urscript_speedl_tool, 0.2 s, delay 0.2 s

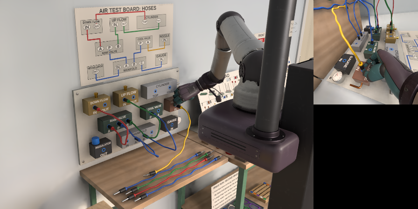R 104 549 1477, -48 69 54, -75 0 -66, 0, tips 13 39 121, 15 62 125, 7 44 74, -10 40 66, -21 39 59. Base. Camera 1604, 0 35 94, 100 0 0

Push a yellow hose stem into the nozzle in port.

speedl(in_tool([0.000, 0.000, -0.002, 0.00, 0.00, 0.00]), a=5)
rq_move(200)
set_thumb([0.000, 0.000, 0.000])
set_index([0.000, 0.000, 0.000])
set_middle([0.000, 0.000, 0.000])
set_ring([0.000, 0.000, 0.000])
set_little([0.000, 0.000, 0.000])
set_base([0.000, 0.000, 0.00])
